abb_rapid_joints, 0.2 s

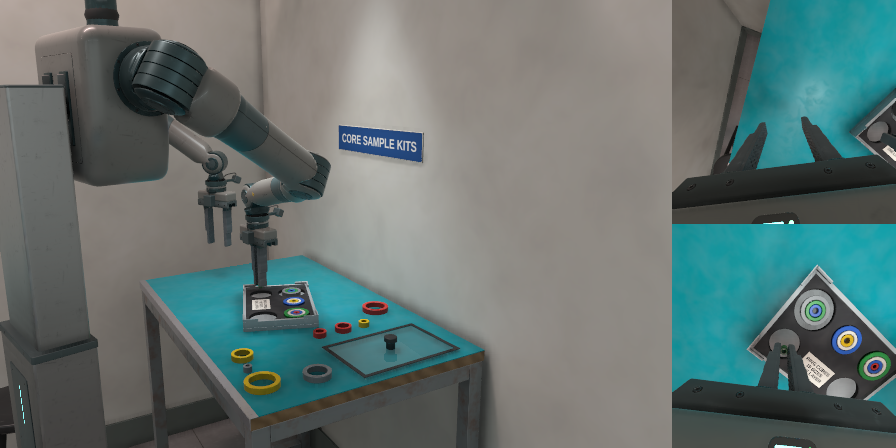R joints 60 -5 -98 71 -118 76 -97, 512 151 61, 0 0 -100, -2 -100 0, 13. L joints 85 57 -124 98 80 -53 60, 541 421 129, 0 0 -100, 26 -97 0, 64. Torso joints 919. Camera -435 -1243 612, 65 73 -22, 74 -67 -1
T_ROB_R: MoveAbsJ [59.8,-5.2,-98.5,71.3,-118.0,76.1,-96.6], vmax, fine, tool0;
T_ROB_R: g_MoveTo 12.8;
T_ROB_L: MoveAbsJ [85.4,57.0,-123.6,98.1,80.4,-53.3,60.0], vmax, fine, tool0;
T_ROB_L: g_MoveTo 64.2;
Set_torso [918.7];

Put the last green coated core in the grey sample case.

T_ROB_R: MoveAbsJ [59.6,-5.5,-98.7,70.8,-118.2,75.7,-96.8], vmax, fine, tool0;
T_ROB_R: g_MoveTo 0.4;
T_ROB_L: MoveAbsJ [85.4,57.0,-123.6,98.0,80.4,-53.3,59.9], vmax, fine, tool0;
